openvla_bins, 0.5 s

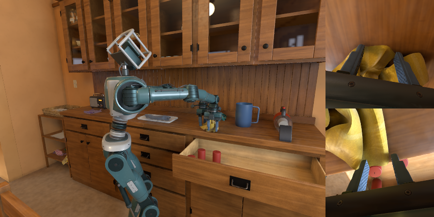R 345 143 1230, 3 98 20, 86 8 -50, 43. L 310 116 1375, 3 98 19, 70 -16 70, 56. Base. Camera 599, -3 -98 -20

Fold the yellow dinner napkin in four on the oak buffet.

128 131 128 128 128 128 99 128 131 129 128 128 128 130 128 128 128
